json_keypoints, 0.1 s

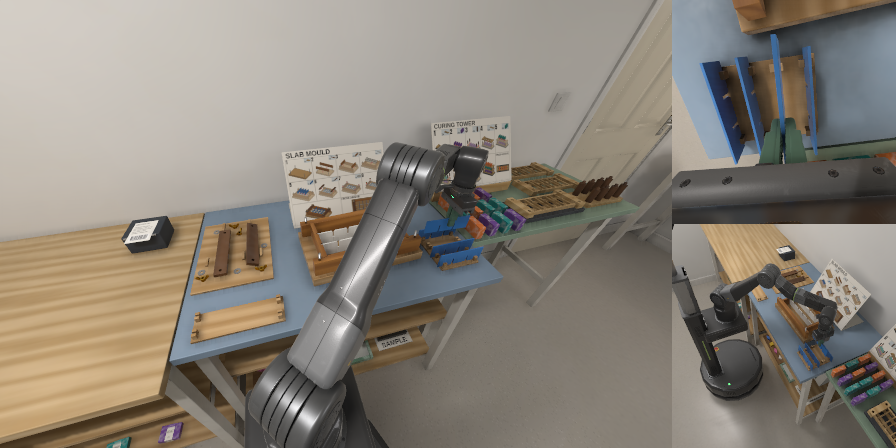R 460 -581 964, 0 0 -100, 100 -5 0, 3. Base. Camera -85 -26 1490, 76 -20 -62, -26 -97 0
{"arm": {"points": [459.8, -581.3, 1083.6, 448.3, -580.7, 963.6, 471.5, -581.9, 963.6]}, "base": [0.0, 0.0, 0.000]}

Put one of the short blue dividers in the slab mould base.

{"arm": {"points": [466.5, -549.8, 1125.6, 456.6, -547.4, 1005.6, 476.4, -551.9, 1005.6]}, "base": [0.1, 0.1, 0.000]}
